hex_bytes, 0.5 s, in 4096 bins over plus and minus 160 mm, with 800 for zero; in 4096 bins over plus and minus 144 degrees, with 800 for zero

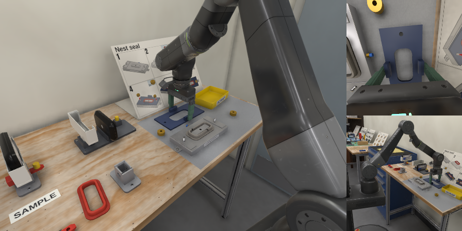R 38 420 699, 0 100 0, -69 0 72, 99. Base. Camera 440, 1 53 85, 100 -2 0

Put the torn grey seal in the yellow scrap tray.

7FC7FA7C0800800800000800800800
